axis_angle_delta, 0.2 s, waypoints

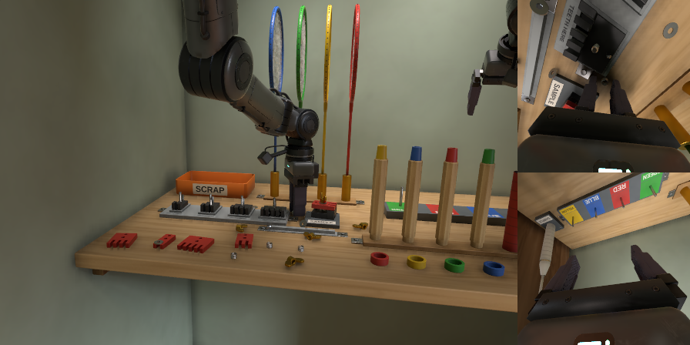R 460 -256 268, 57 -8 -82, 16 99 2, 94. L 480 157 15, 0 0 -100, 94 34 0, 27. Base. Camera -450 80 318, 96 18 -22, 19 -98 1

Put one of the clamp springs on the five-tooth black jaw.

left position: 0.0 0.0 -0.3; rotation: -0.71 -0.40 0.59 0.1
base: 0.0 0.0 0.0
